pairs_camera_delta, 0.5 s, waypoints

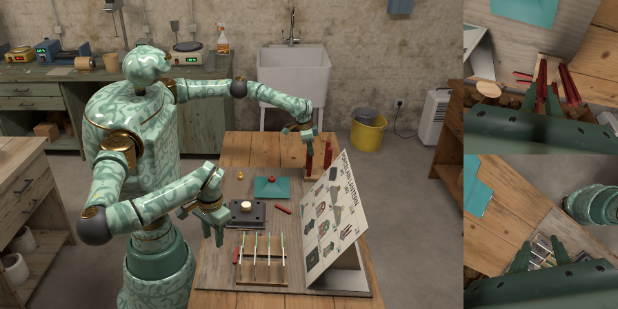R -53 238 1087, 4 85 53, -71 -35 61, 40. L 336 -13 1615, 29 82 49, 9 -53 84, 17. Base. Camera 1839, -4 -85 -53

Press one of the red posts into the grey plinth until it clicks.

R: position x=+0 y=+0 z=+0 rotation rx=+0.1 ry=+0.3 rz=-0.2 | L: position x=-42 y=-25 z=-55 grip=-17 | base forward=+0 left=+0 turn_left=+0.0
